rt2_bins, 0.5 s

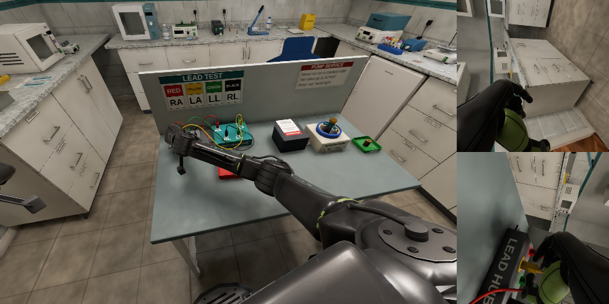R 711 -100 59, 65 -55 -53, 63 77 -3, 11, tips 17 29 107, 18 66 108, 6 43 74, -10 41 65, -21 39 59. L 516 375 202, 18 68 -71, -97 25 0, 47, tips 15 -4 123, 15 -89 124, 6 -43 74, -10 -40 66, -22 -39 59. Base. Camera 97 -33 557, 63 -30 -71, -42 -91 0

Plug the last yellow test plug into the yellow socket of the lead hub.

0 129 128 127 128 128 128 246 128 132 128 128 124 128 128 128 128 128 127 128 128 128 128 128 128 128 128 128 128 130 128 128 128 128 128 128 128 128 128 128 128 128 128 128 128 128 128 128
